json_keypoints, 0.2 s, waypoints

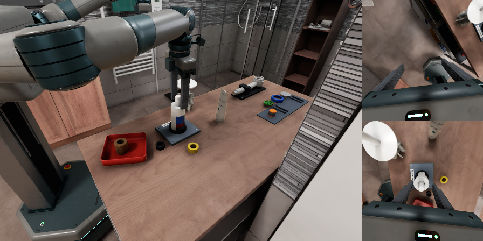R 671 -209 147, 0 0 -100, 35 -94 0, 66. L 563 215 252, 0 0 -100, 0 -100 0, 128. Camera 593 -798 491, 12 80 -59, 99 -14 2
{"right": {"points": [671.8, -209.6, 266.9, 656.6, -169.4, 147.0, 686.3, -249.6, 146.8]}, "left": {"points": [563.8, 215.2, 372.2, 563.6, 141.2, 252.3, 563.3, 289.2, 252.2]}}

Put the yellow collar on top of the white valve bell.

{"right": {"points": [682.7, -241.8, 309.1, 669.6, -200.9, 189.2, 695.0, -282.5, 189.0]}, "left": {"points": [563.4, 215.8, 372.3, 563.3, 141.6, 252.4, 562.9, 289.6, 252.2]}}
